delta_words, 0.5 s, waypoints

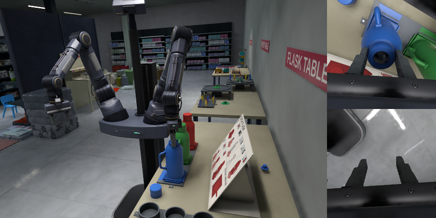R -549 383 1033, 0 100 0, -80 0 -60, 53. L 17 480 967, -1 100 0, -5 0 100, 48. Base. Camera 690, -2 30 95, 100 6 0

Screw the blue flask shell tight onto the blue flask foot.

R right 1 L right 1 away 1 tipaway 1 ccw 63 tipright 1 close 9 B500500500
